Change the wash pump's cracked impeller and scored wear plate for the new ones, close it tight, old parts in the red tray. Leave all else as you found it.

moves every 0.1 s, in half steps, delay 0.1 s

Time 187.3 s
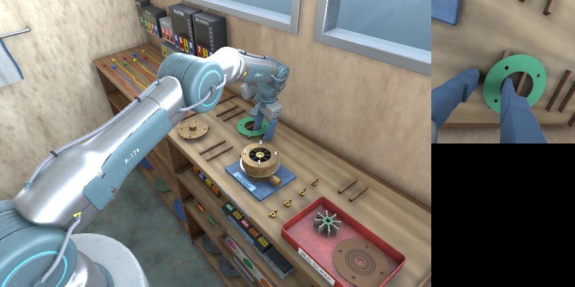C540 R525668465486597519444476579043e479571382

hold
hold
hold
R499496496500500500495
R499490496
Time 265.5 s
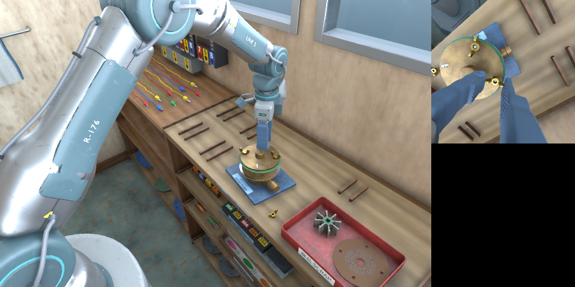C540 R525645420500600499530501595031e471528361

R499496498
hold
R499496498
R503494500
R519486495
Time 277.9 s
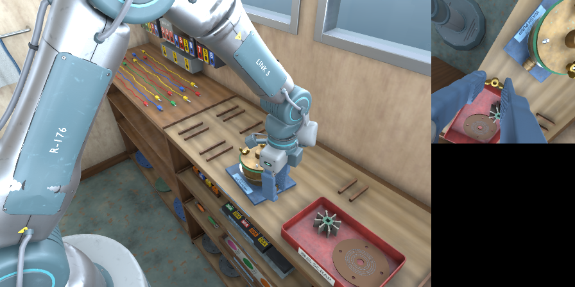C540 R526644373500600500559500580031e470512337

R480464546500464500500
R476480560500462500500
R472492571500462500500
R470498575501464502500
R473502569501468502500
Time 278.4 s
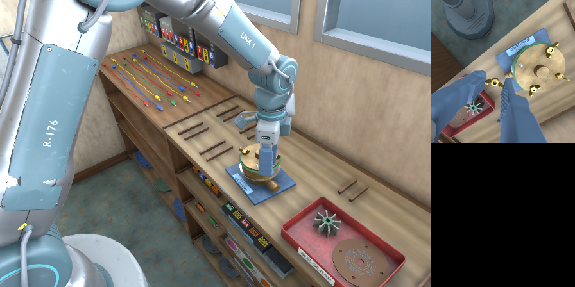C540 R521636387501600499528501596031e464510341

R478508550501476502500
R486512531502484499500
R493508513
hold
R499498496501500502500
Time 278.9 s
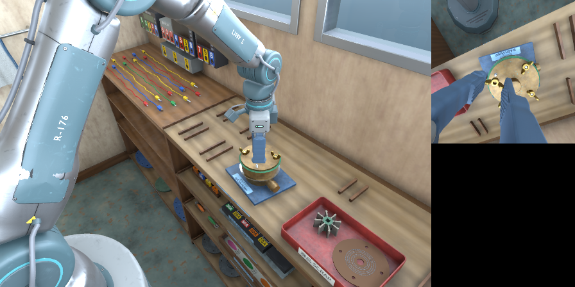C540 R517638399501600500509500600031e463513348

R500496497
hold
R499500498
R499508496
R498516494
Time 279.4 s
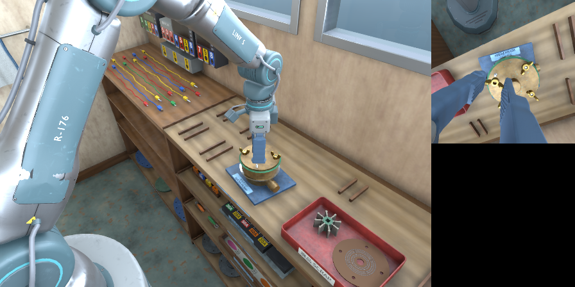C540 R517638399500600500509500600031e464513348

R499518496
R499514498
R499508498
R498504497
R498502497
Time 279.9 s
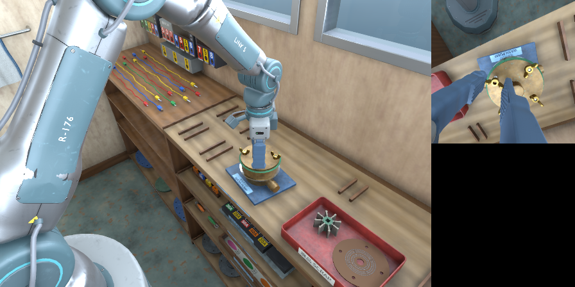C540 R517643399500600500509500600031e465515349

R499504498
R499504498500502500500
R502504499500508500500
R502504499500516500500
R504504499500520500500
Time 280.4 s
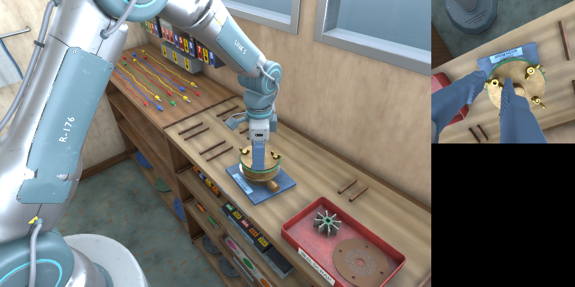C540 R516644398500600500511500599031e466516350

R504502499499522498500
R503502498499522498500
R503502498502514499500
hold
hold
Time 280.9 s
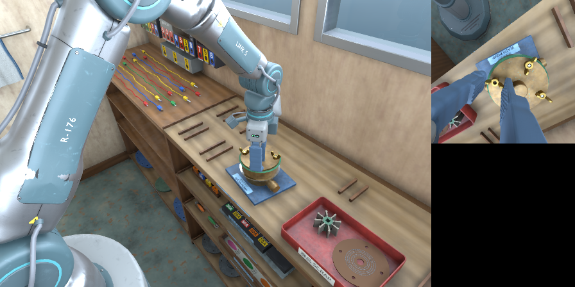C540 R517645398500600500528500596031e466516350

R502502499500502500510
hold
hold
hold
hold
